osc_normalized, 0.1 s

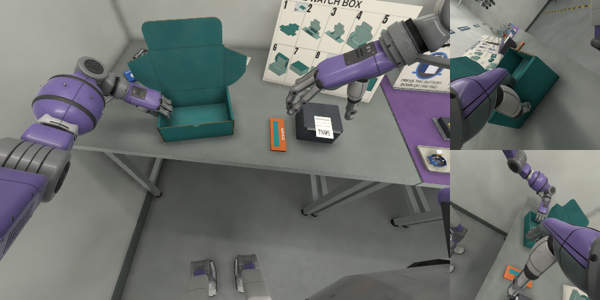R 346 -232 1089, -2 -2 -100, 29 96 -3, 96, tips 15 -12 123, 21 105 125, 4 107 126, -12 107 122. L 551 173 885, 22 -16 -96, 22 97 -11, 3, tips 18 -47 121, 20 -66 125, 4 -63 125, -12 -61 120. Base. Head -6 60. Camera 102 -7 1388, 50 -5 -87, -10 -99 0

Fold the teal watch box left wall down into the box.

[0.000, 0.000, 0.000, 0.000, 0.000, 0.000, -1.00, 0.000, 0.000, 0.000, 0.000, 0.000, 0.000, 0.000, 0.000, 0.000, 0.000, 0.000, 0.000, 0.003, 0.002, 0.001, 0.000, 0.000, 0.000, 0.99, 0.000, 0.000, 0.000, 0.000, 0.000, 0.000, 0.000, 0.000, 0.000, 0.000, 0.000, 0.000, 0.000, 0.000, 0.000, 0.000, 0.000]
